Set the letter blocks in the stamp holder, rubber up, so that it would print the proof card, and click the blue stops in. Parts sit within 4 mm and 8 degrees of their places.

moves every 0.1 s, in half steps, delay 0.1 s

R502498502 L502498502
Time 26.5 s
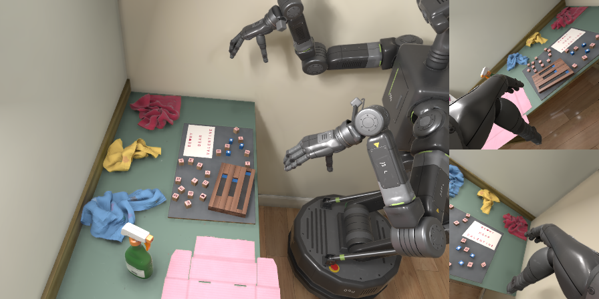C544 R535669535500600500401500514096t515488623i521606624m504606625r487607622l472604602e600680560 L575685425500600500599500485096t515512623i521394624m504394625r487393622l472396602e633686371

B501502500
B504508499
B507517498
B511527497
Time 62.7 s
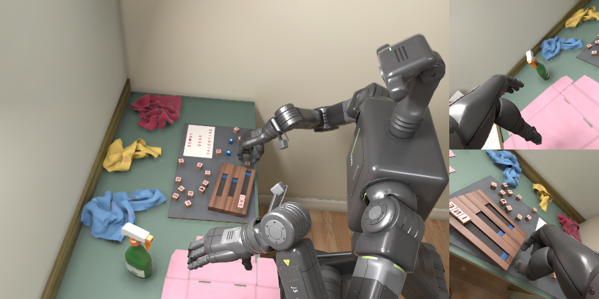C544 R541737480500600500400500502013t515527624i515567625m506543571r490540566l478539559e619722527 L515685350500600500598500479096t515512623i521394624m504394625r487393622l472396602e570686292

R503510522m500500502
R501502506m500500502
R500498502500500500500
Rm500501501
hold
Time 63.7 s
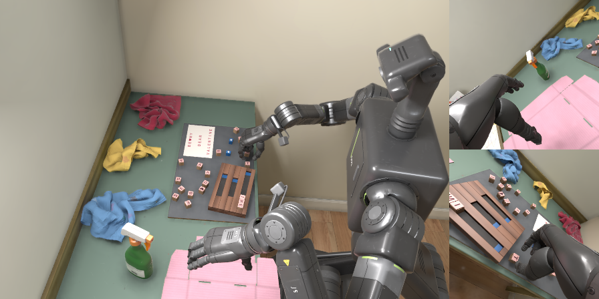C544 R542740482500600500400500501013t515527624i515567625m507544574r490540566l478539559e623720529 L515685350500600500598500479096t515512623i521394624m504394625r487393622l472396602e570686292

R500528502
R500528502
R500524502
R500516500
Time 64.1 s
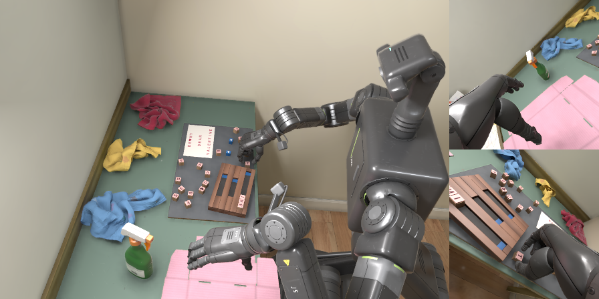C544 R542746482500600500400500501013t515527624i515567625m507544574r490540566l478539559e626721529 L515685350500600500598500479096t515512623i521394624m504394625r487393622l472396602e570686292

R500508502
hold
hold
hold
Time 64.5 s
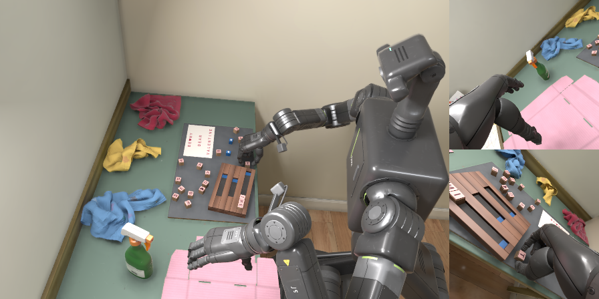C544 R542747482500600500400500501013t515527624i515567625m507544574r490540566l478539559e626721528 L515685350500600500598500479096t515512623i521394624m504394625r487393622l472396602e570686292

Rt500502500i500498500
Rt500504500i500496500
hold
Rt500503500i501496500
Rt500503500i501496500
Rt500503500i501496500
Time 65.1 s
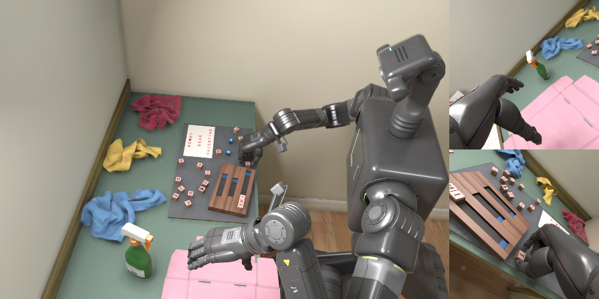C544 R542747482500600500400500501007t515531624i516563625m507544574r490540566l478539559e626721528 L515685350500600500598500479096t515512623i521394624m504394625r487393622l472396602e570686292

Rt500501500i500499500
Rt500504498i500495498m500500499r500500499l500500499
Rt501509497i501491497m500500497r500500497l501500497
hold
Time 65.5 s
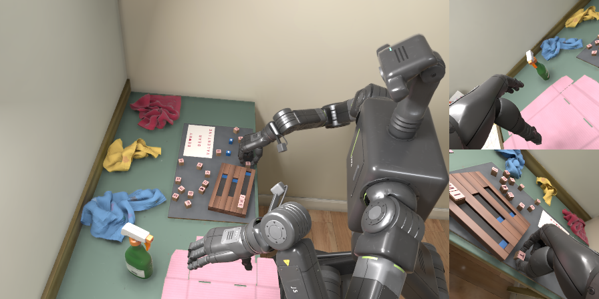C544 R542747482500600500400500501005t515532624i516561625m507544573r490540565l479539558e626721528 L515685350500600500598500479096t515512623i521394624m504394625r487393622l472396602e570686292

R500496500m500500497r500500497l501501497
R500484500m500500497r500500497l501501498
R498468500m500500497l500500498
R496452502m500500497r500500497l500500498e473488512
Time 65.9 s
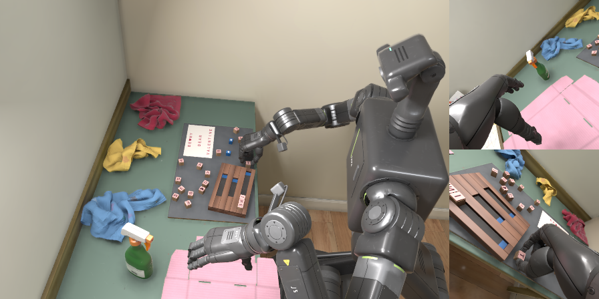C544 R542744482500600500400500501005t515532624i516561625m507544569r490540561l479540555e625721529 L515685350500600500598500479096t515512623i521394624m504394625r487393622l472396602e570686292

R490446501
R476458503m500500497r500501497l500501498
R460478503
R444494503m500500497r500501498l500501498
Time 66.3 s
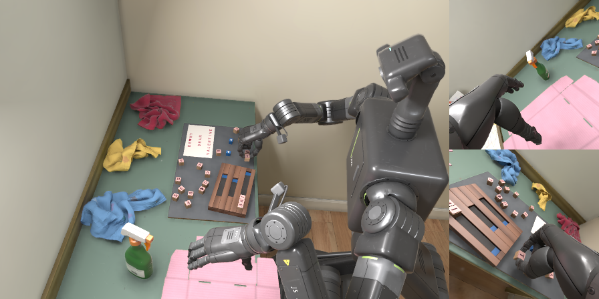C544 R538737483500600500400500501005t515533624i516561625m507544566r490541558l479540552e618720529 L515685350500600500598500479096t515512623i521394624m504394625r487393622l472396602e570686292

R434498503
R428498503m500501498r499501499l500501499
R428498505
R428500505
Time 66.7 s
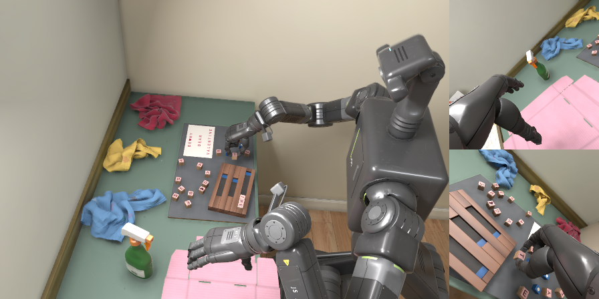C544 R527737483501600500400501501006t515533624i516561625m507545564r490542557l478541551e610720526 L515685350500600500598500479096t515512623i521394624m504394625r487393622l472396602e570686292

R430504505r500501499
R432518505
R436530504
R450538504
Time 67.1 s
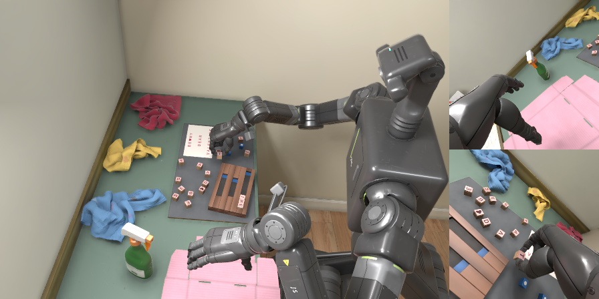C544 R512740484501600500400501501006t515533624i516561625m507545563r490543556l478542551e599721521 L515685350500600500598500479096t515512623i521394624m504394625r487393622l472396602e570686292

R466532502498500502500
R484520502
hold
hold
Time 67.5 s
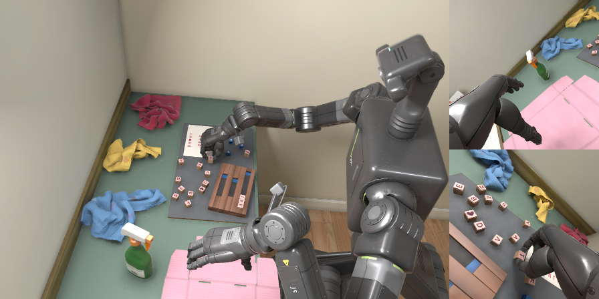C544 R507744484500600500400500501006t515533624i516561625m507545563r490543556l478542551e597722519 L515685350500600500598500479096t515512623i521394624m504394625r487393622l472396602e570686292

hold
hold
R502502502
R502506502
R502510502
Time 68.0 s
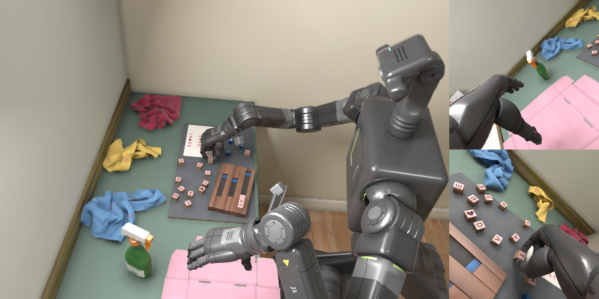C544 R507744484500600500400500501006t515533624i516561625m507545563r490543556l478542551e598722519 L515685350500600500598500479096t515512623i521394624m504394625r487393622l472396602e570686292

R500508502
R500508500
R500506500
R502506500
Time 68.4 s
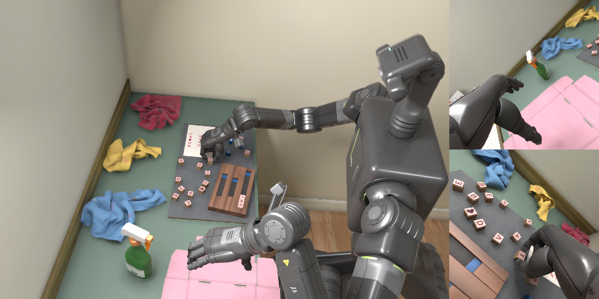C544 R507746484500600500400500501006t515533624i516561625m507545563r490543556l478542551e598722519 L515685350500600500598500479096t515512623i521394624m504394625r487393622l472396602e570686292

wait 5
R502502502
hold
hold
R502498502
hold
hold
hold
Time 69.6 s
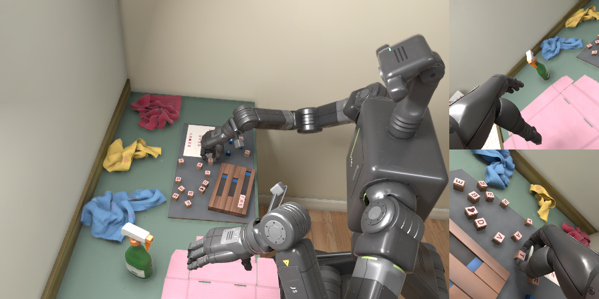C544 R508747484500600500400500501006t515533624i516561625m507545563r490543556l478542551e599722519 L515685350500600500598500479096t515512623i521394624m504394625r487393622l472396602e570686292

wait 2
Rt500504499i500496499
Rt501500500i500499500
Rt500499500i500501500
Rt500498500i500502500
Rt500498500i500502500
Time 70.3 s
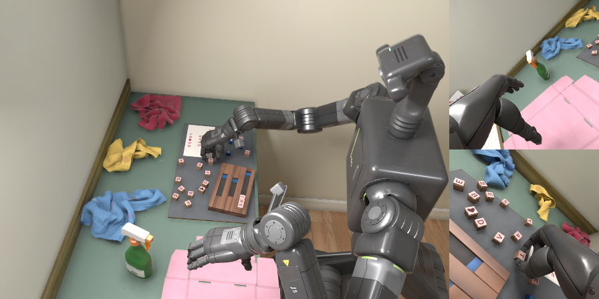C544 R508747484500600500400500501009t515530624i516563625m507545563r490543556l478542551e599722519 L515685350500600500598500479096t515512623i521394624m504394625r487393622l472396602e570686292

Rt500497500i500503500
Rt500497500i500504500m500500502r500499502l500499501
Rt500497500m500499506r500497503l501497503
Rm500498508r500498506l501498505
Rt500498500i500501500m499499507r500499504
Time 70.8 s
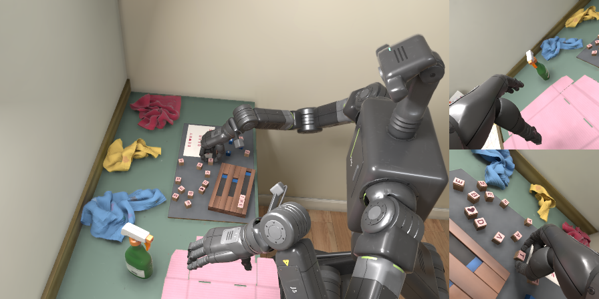C544 R508747484500600500400500501014t515527624i516567625m507544567r490540559l479539553e599722519 L515685350500600500598500479096t515512623i521394624m504394625r487393622l472396602e570686292

R502492500m499500505l500500502
R502480500r500500502l500500502
R500466500500496500500r500500502
R500462502500490500500m500500501r500500502
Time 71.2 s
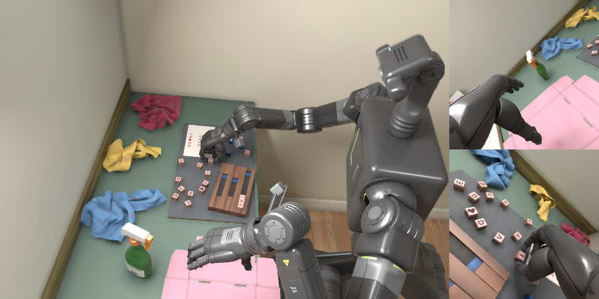C544 R508746484500600500400500501015t515526624i516568625m506543573r490540562l478539556e598722519 L515685350500600500598500479096t515512623i521394624m504394625r487393622l472396602e570686292

R500468502500472500500r500500502l500500502
R502482502500450500500r500500502
R500492502500430500500r500500502
R500498502500418500500l501500501
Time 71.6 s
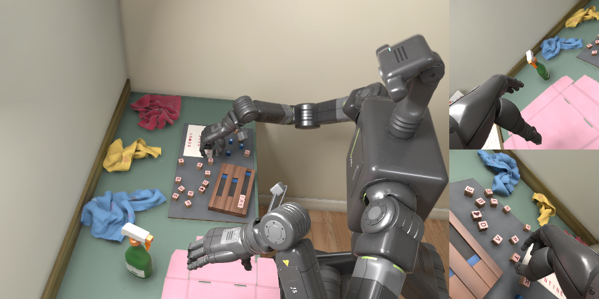C544 R508740484500600500402500479015t515526624i516568625m506543574r490540565l478539559e597717524 L515685350500600500598500479096t515512623i521394624m504394625r487393622l472396602e570686292

R500498502500412500500
R500498502498408500500
R502498502498408500500
R502498500498408500500
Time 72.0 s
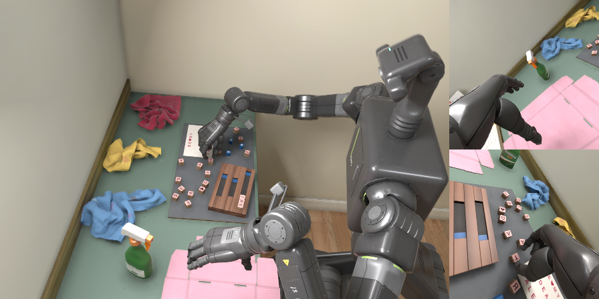C544 R508740484501600500429501430015t515526624i516568625m506543574r490540566l479539559e592711527 L515685350500600500598500479096t515512623i521394624m504394625r487393622l472396602e570686292

R502498500500410500500
R502498500500410500500
R502498500500424500500
R502498500500444500500
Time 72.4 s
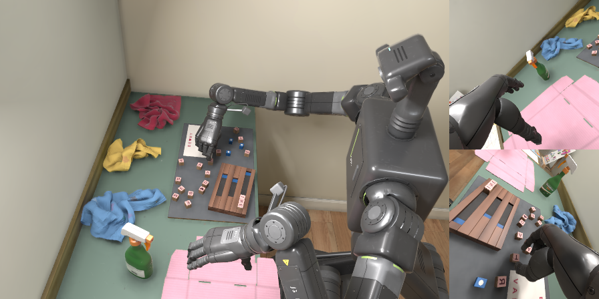C544 R508740484500600500479500402015t515526624i516568625m506543574r490540566l479539559e581706523 L514685350500600500598500479096t515512623i521394624m504394625r487393622l472396602e570686292

R502498500500468500500
hold
R502498502
R502498502500498500500
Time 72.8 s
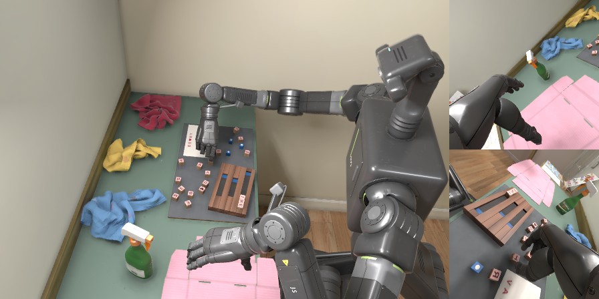C544 R508740484500600500499500400015t515526624i516568625m506543574r490540566l479539559e578704521 L514685350500600500598500479096t515512623i521394624m504394625r487393622l472396602e570686292

hold
hold
R502508500
R502518500500500502500
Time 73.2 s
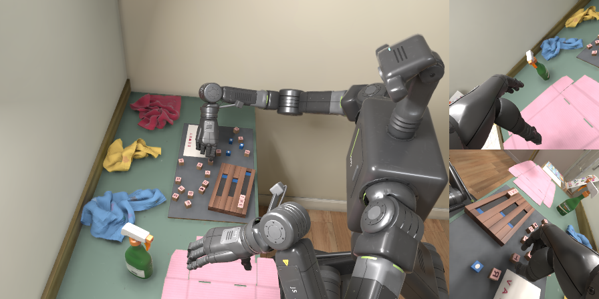C544 R508740484501600500500500400015t515526624i516568625m506543574r490540566l479539559e578704521 L514685350500600500598500479096t515512623i521394624m504394625r487393622l472396602e570686292

R504526499
R502526500
R502522502
R502516502
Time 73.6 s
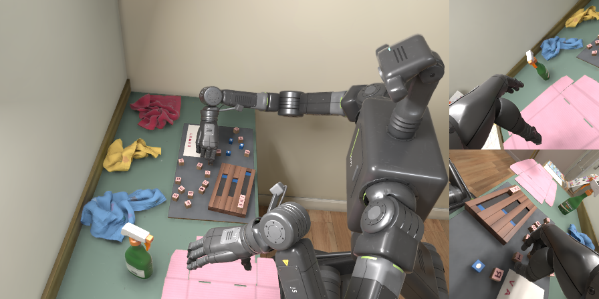C544 R508745483500600500500500400015t515526624i516568625m506543574r490540566l479539559e579706520 L514685350500600500598500479096t515512623i521394624m504394625r487393622l472396602e570686292

R502508502
hold
R502498500
hold
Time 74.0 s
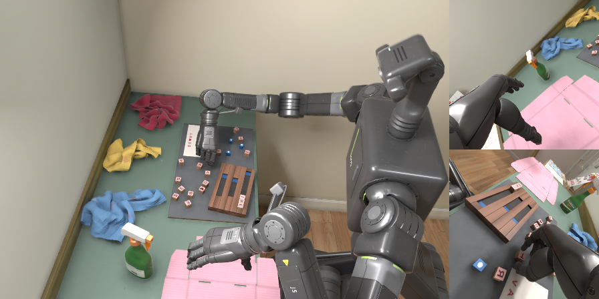C544 R508747483500600500500500400015t515526624i516568625m506543574r490540566l479539559e579707520 L514685350500600500598500479096t515512623i521394624m504394625r487393622l472396602e570686292

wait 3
R502496502
hold
hold
Rt500503500i500496500
hold
Rt500503500i500496500
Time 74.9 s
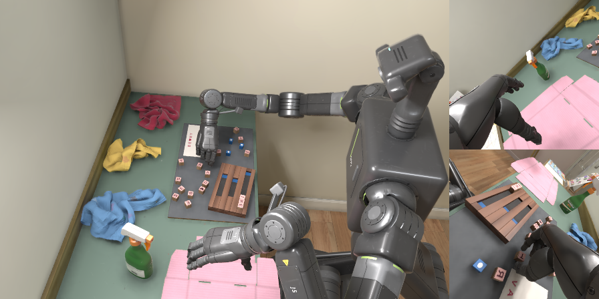C544 R508746483500600500500500400013t515527624i516566625m506543574r490540566l479539559e579706520 L514685350500600500598500479096t515512623i521394624m504394625r487393622l472396602e570686292

Rt500503501i500495500
hold
Rt500504500i500495500
Rt499506500i500495500
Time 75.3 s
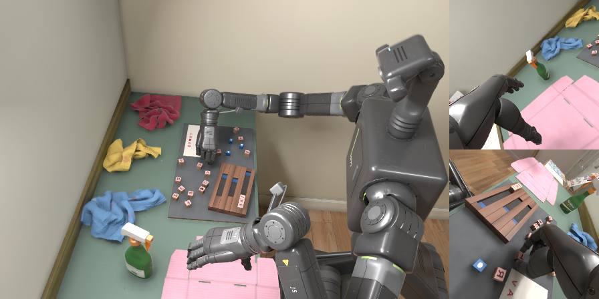C544 R508746484500600500500500400007t515530625i516561626m506543574r490540566l479539559e579706520 L514685350500600500598500479096t515512623i521394624m504394625r487393622l472396602e570686292

Rt500504499i500497499
Rt501508497i501493497m500500498r500500498l500500499
Rt502512495i502488495m500500497r500500497l500500497
R502490500t501513496i502487496m500500497r500500497l501500497
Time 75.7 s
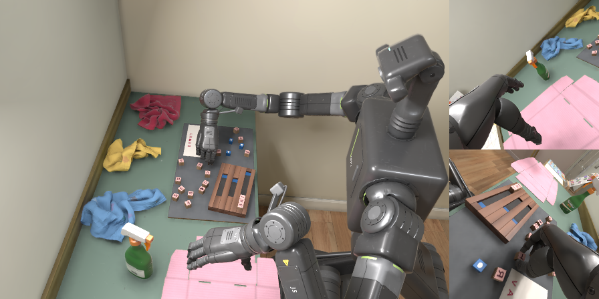C544 R508746484500600500500500400006t515532624i516560625m506544573r490540565l479539559e579706520 L514685350500600500598500479096t515512623i521394624m504394625r487393622l472396602e570686292

R502476500i502488496m500500497r500500497
R504456498500496500500m500500497r500500497l501501498
R507440495500492500500m500500497r500500497l500500498
R519444477500476500500m500500497r500500497l500500498
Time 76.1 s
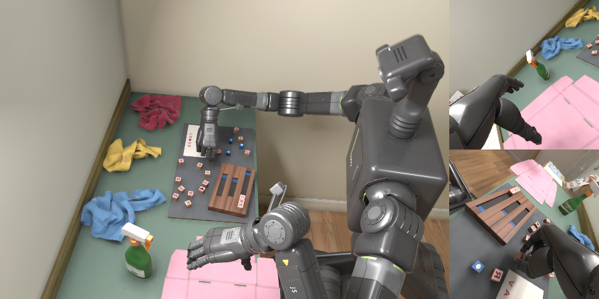C544 R508740483500600500502500400005t515532624i516559625m506544569r490540561l479540555e578704521 L514685350500600500598500479096t515512623i521394624m504394625r487393622l472396602e570686292

R536462455500452500500m500500497r500500497l500500498
R555484428500428500500
R565494413500412500500m500500497r500501498l500501498e465480476
R572496404498402498500e458458483
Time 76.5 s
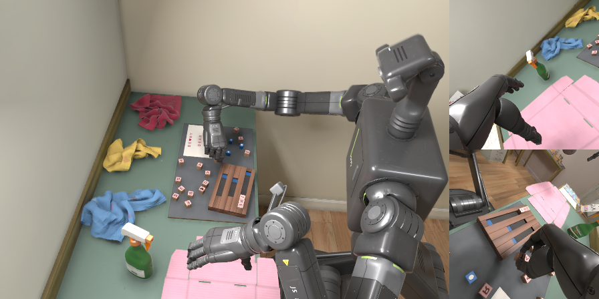C544 R517735471499600501541501409005t515532624i516559625m506544566r490540558l479540553e573703517 L514685350500600500598500479096t515512623i521394624m504394625r487393622l472396602e570686292

R576498401500398498500e447440481
R576500403500400498500m500501498r499501499l500501499e444436469
R574502406500404500500e440432457
R564504421498418498500e446436455
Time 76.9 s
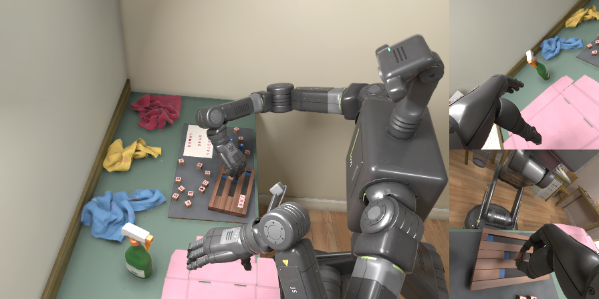C544 R530735453499600501587501451006t515532624i516559625m506545563r490541557l478541551e563691512 L514685350500600500598500479096t515512623i521394624m504394625r487393622l472396602e570686292

R549508441498438498500t502513497r500501499e458452459
R528508468500464498500e474470473
R514504486
hold
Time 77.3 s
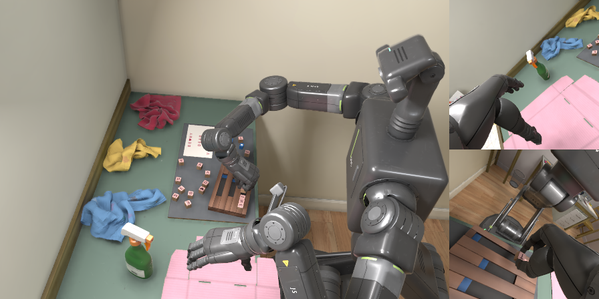C544 R537737445500600501598500479006t515532625i516559625m506545563r490542556l478541551e557684507 L514685350500600500598500479096t515512623i521394624m504394625r487393622l472396602e569686292

R502498502498500500500
hold
hold
hold
R500502500
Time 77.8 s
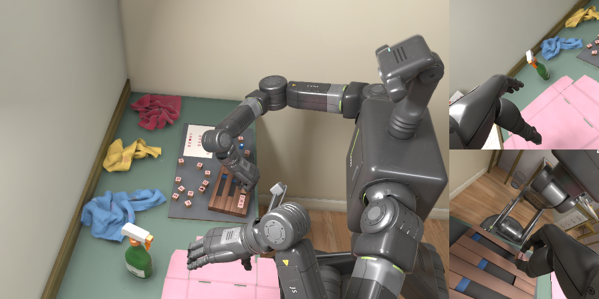C544 R537737445500600500598500479006t515532625i516559625m506545563r490542556l478541551e558684507 L514685350500600500598500479096t515512623i521394624m504394625r487393622l472396602e569686292

R502506500500502502500
R502510500
R504510501499502504500
R502510502
